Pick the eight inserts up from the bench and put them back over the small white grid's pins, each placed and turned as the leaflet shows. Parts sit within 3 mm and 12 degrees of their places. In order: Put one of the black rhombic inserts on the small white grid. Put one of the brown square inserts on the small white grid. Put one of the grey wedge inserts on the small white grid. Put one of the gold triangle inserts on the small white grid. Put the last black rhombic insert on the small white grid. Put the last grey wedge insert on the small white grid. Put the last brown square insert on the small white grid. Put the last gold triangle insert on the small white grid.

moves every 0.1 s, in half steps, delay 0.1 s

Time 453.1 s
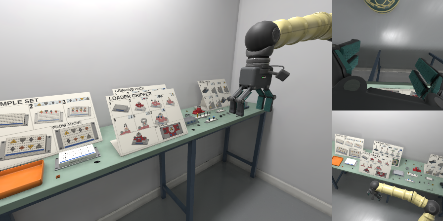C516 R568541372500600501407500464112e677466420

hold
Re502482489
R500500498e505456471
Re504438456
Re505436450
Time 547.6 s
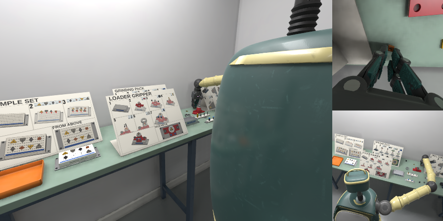C516 R565588600492594533403500475012e649514492

R512392465500504500497
R513394459498504500497
R513396453498504500500e539472478
R517400448e539476478
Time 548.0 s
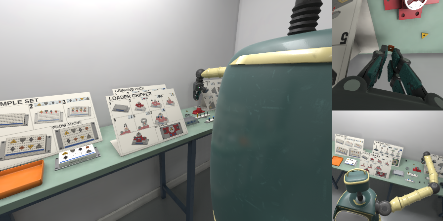C516 R567566592492594533402500478012e658506488

R519404441500504498500e542476476
R520410433e546480473
R515422420498504498500
R511434408
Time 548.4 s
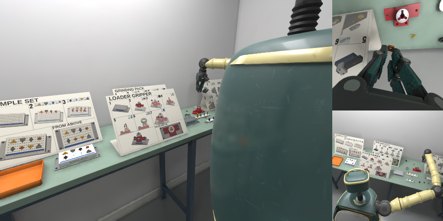C516 R571546579493594534402500480012e668502482

R501450400498504500500
R488462394498504500497
R476474393498504498497
R466482395498504498497
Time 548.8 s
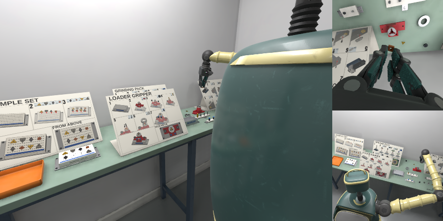C516 R571537560494594534401500483012e675502478

R458486396498504498500
R454490397498504498500
R448492398498504500500e485486505
R442494399498504500500
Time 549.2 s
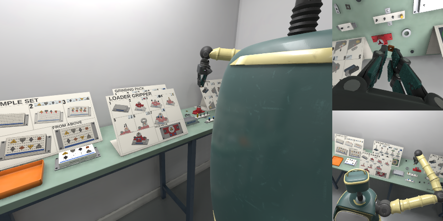C516 R563534538496594534401500486012e676498476

R439496402
R437496402498502500500
R434496401498504500500
R435498404498504500500
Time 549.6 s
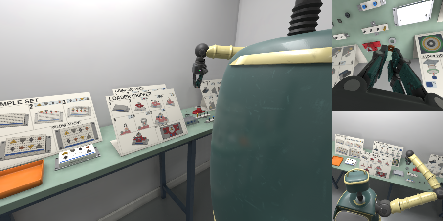C516 R548533515496594534401500489012e667491478

R433498407498504500500e439462514
R431498405498504500500e434462515
R431498405e427458512
R431500407498504500500e422456509
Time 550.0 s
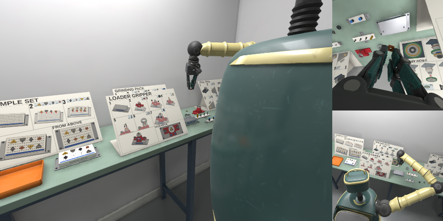C516 R536532497497594534400500492012e657484480

R429500408498504500500
R428500410498504500500
R428500408
R430500410498502500500
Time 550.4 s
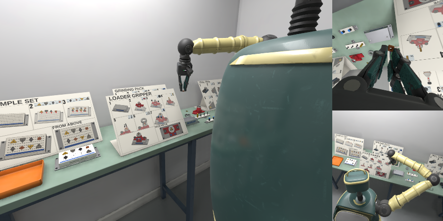C516 R519532476498594534400500495012e634471482

R428498410498504500500e401462494
R426500412498504500500
R426502412500504500500
R426500410
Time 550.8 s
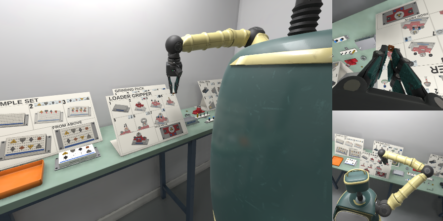C516 R506532459499594534400500498012e618464480

R426500412498502500500
R427500414498504500500e395476473
R425502417
R425502417498504502500
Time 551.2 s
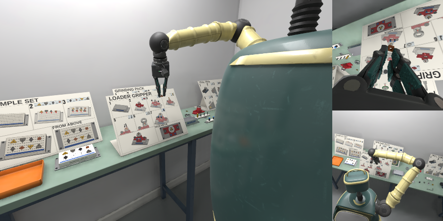C516 R487532438501594534400501501012e588455472

R425500417498504502500
R423500417500504500500
R422502419
R420504420500502502500
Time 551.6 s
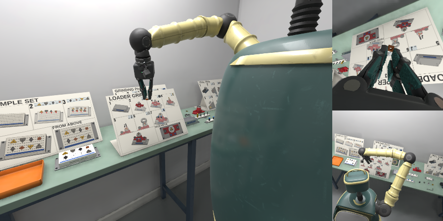C516 R471532421502594534400501504012e566451462

R420502422498504502500
R420502424
R417504426500504502500
R413506429500504502500
